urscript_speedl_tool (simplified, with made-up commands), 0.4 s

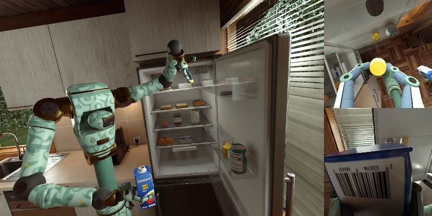R -83 381 460, 100 -1 8, -8 0 100, 40, tips 0 -28 96, 0 23 96. L 133 34 731, 35 93 -11, -43 6 -90, 20, tips 0 16 95, 0 -15 96. Camera 1661, -2 20 98, 99 12 0

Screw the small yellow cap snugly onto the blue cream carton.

right: speedl(in_tool([-0.001, 0.003, -0.001, 0.00, 0.00, 0.00]), a=5)
right: rq_move(177)
right: set_thumb([0.000, 0.000, 0.000])
right: set_index([0.000, 0.000, 0.000])
left: speedl(in_tool([-0.092, 0.256, 0.027, -0.21, -0.12, 0.51]), a=5)
left: rq_move(239)
left: set_thumb([0.000, 0.000, 0.000])
left: set_index([0.000, 0.000, 0.000])
